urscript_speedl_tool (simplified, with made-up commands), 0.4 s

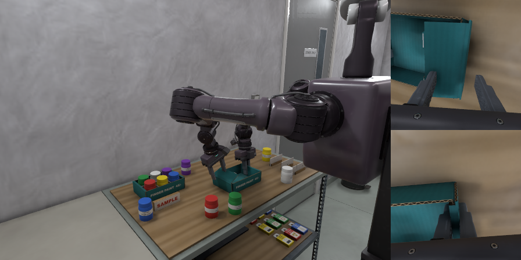R 251 522 1111, 8 99 -10, 79 0 61, 9. L 96 468 988, 26 95 20, -75 33 -57, 56. Base. Camera 553, -1 26 97, 100 2 0

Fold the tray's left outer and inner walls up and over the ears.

right: speedl(in_tool([0.000, 0.002, 0.000, 0.00, 0.00, 0.00]), a=5)
right: rq_move(255)
left: speedl(in_tool([0.000, -0.003, 0.005, 0.06, 0.00, 0.00]), a=5)
left: rq_move(148)
set_base([0.000, 0.000, 0.000])
